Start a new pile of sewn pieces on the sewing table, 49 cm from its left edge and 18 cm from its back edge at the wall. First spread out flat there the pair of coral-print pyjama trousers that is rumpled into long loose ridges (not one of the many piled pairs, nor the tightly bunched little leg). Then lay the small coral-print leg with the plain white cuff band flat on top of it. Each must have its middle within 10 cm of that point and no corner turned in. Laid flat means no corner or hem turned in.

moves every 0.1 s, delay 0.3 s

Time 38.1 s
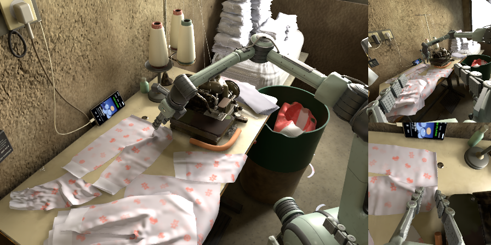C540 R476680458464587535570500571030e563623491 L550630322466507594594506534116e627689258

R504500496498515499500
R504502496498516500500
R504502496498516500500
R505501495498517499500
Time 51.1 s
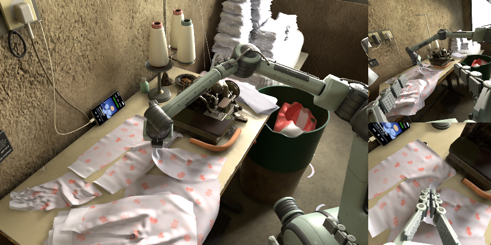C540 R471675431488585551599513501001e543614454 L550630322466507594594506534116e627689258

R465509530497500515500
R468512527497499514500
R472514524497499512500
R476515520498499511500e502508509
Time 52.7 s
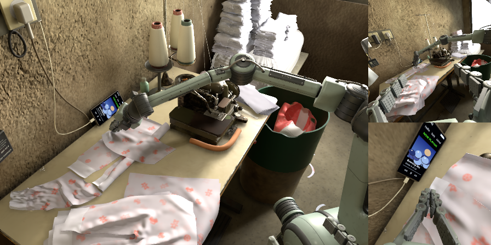C540 R431690462446573540579561495001e544628464 L550630322466507594594506534116e627689258

hold
hold
R500500500500500500528
hold
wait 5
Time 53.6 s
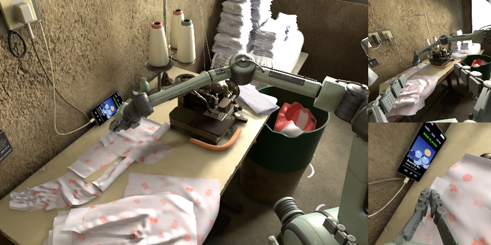C540 R431690462446574540579561495012e544628464 L550630322466507594594506534116e627689258

hold
hold
R499498500
R498494499
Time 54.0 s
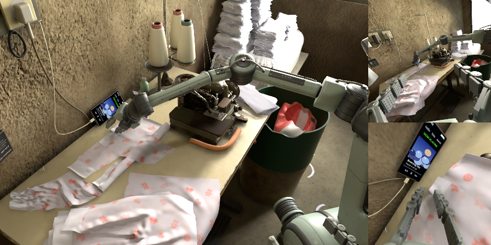C540 R431689462445573540579561495029e544628464 L550630322466507594594506534116e627689258

R497487499
R497482498
R501476496501499498500
R507471492502498496540
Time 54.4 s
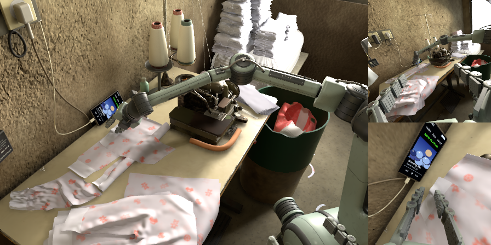C540 R431688462446574540579561496029e544627464 L550630322466507594594506534116e627689258

R515467487503496493540
R523467484504495491540
R528468480505494490540
R532469478505493488540e507475501
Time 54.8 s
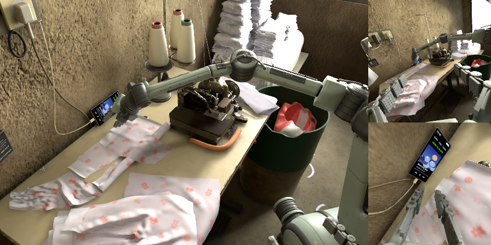C540 R433676459448575541582558498029e545621464 L550630322466507594594506534116e627689258

R534470476505493487540
R535470476505494487540
R532473478505494488533
R527477481504495490500
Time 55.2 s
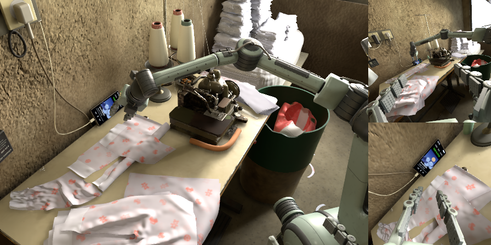C540 R445662450456580541589544511050e548611465 L550630322466507594594506534116e627689258

R519485487503497493500
R512492492502498495500
R505497496
hold
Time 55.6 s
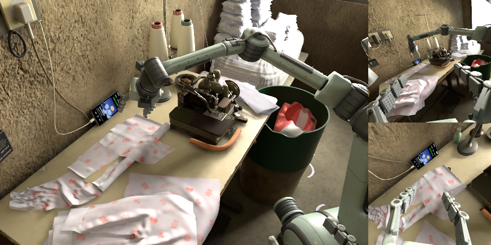C540 R458651441464583543593529521073e550605464 L550630322466507594594506534116e627689258

R500500500
hold
hold
hold
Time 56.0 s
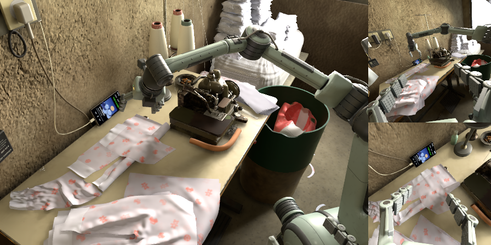C540 R460650440466583544594526523090e549604463 L550630322466507594594506534116e627689258

R500504504499502499460
R501510509498505497460
R501518517497510495460
R502525523497513494500
R502528526496515493500
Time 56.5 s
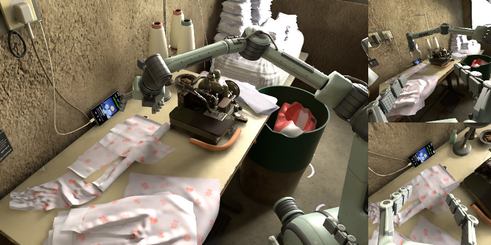C540 R460652442470585543595524519090e549605463 L550630322466507594594506534116e627689258

R502529527496516492460
R502529527495516492460
R502529526495515492460
R502528524496514493460
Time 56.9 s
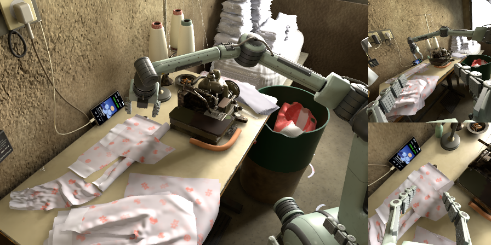C540 R461663453489590543599514496057e546612461 L550630322466507594594506534116e627689258

R502527521497512494467
R502526514498508496500
R501524508500504498500
R501522503
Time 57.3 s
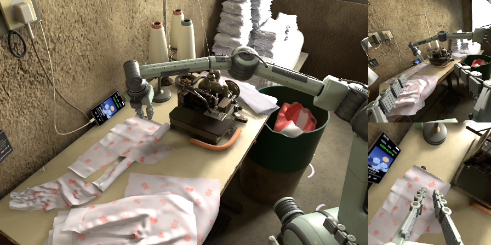C540 R462676463508593536597502474005e541621455 L550630322466507594594506534116e627689258

R502521502
R504517500
R507513497
R510507495
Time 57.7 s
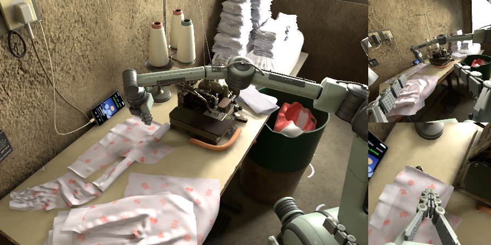C540 R463686465511593536595500470000e540626455 L550630322466507594594506534116e627689258

R511502494
R512499493
R513497492
R513496492
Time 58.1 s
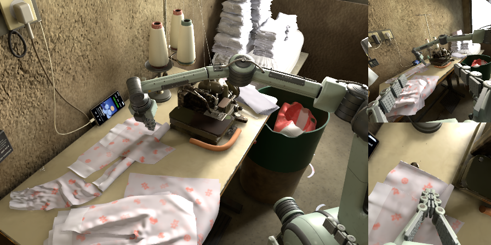C540 R467690464511593536596500471000e543626461 L550630322466507594594506534116e627689258

R513496492
R514497492
R514498492
R515499491e506494509
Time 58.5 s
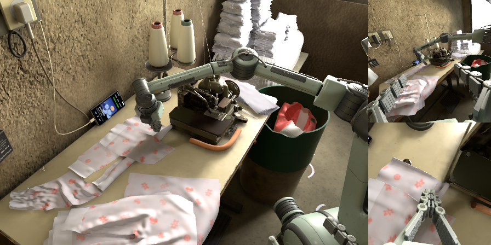C540 R473688460511593536596500471000e546623467 L550630322466507594594506534116e627689258

R515499491
R515499491
R515500491
R515501491
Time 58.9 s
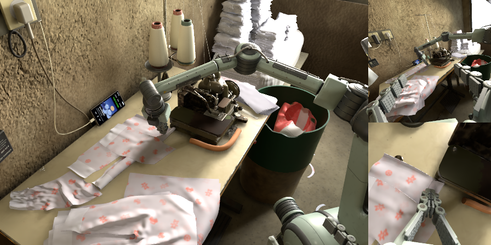C540 R479688456511593536596501471000e548621471 L550630322466507594594506534116e627689258

R515502490
R514503490
R513503491
R510502493
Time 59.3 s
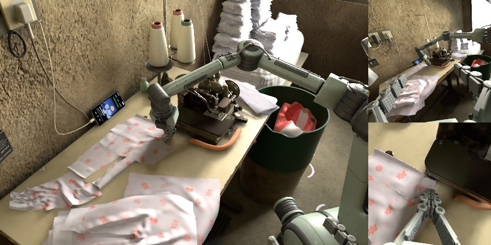C540 R486688452511593536596500471000e551620475 L550630322466507594594506534116e627689258

R506501496
R503501498
hold
R500500500
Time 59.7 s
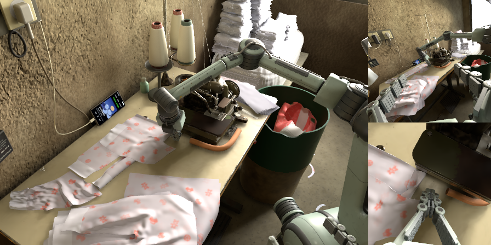C540 R490689449511593536596500471000e552620476 L550630322466507594594506534116e627689258

hold
hold
R500496500500498500500
R500492499500496500500
R499488498500492500500
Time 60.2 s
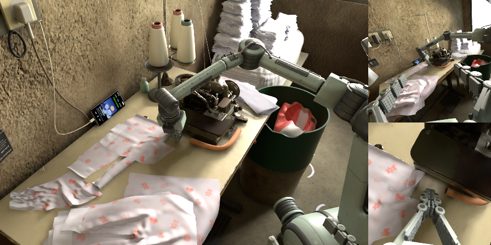C540 R490689449511593536596500470000e552621476 L550630322466507594594506534116e627689258

R498486497500488500536
R498487496500485500500
R498490496500483500500
R498494495500482500500
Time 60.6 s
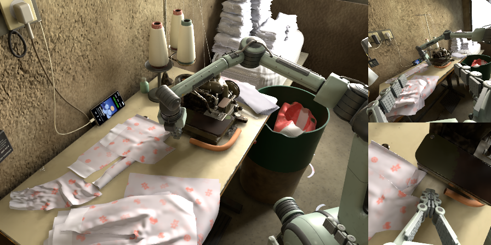C540 R490684448507593537598500482000e553619477 L550630322466507594594506534116e627689258

R497497495500482500500
R497498496501482501500e505495505
R497499496501482501500
R497499495500482500500
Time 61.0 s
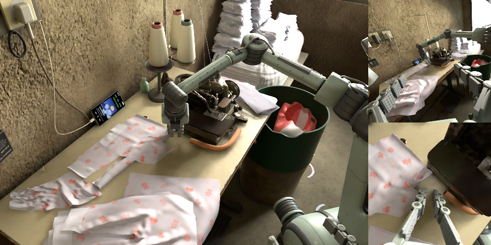C540 R489681446496593538600500509028e554617479 L550630322466507594594506534116e627689258

R497499495500482500500
R497498496500482500500
R498498495500481500500
R497499495501482500500
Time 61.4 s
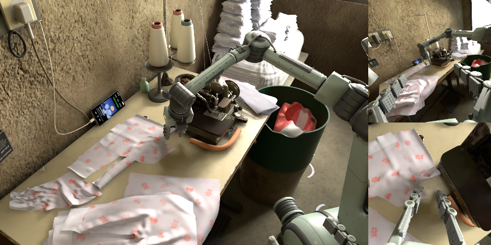C540 R488681444485592536593501536036e557616482 L550630322466507594594506534116e627689258

R497499496501482501500
R497499496500482501500
R498498495500482500500
R497499495501482500500
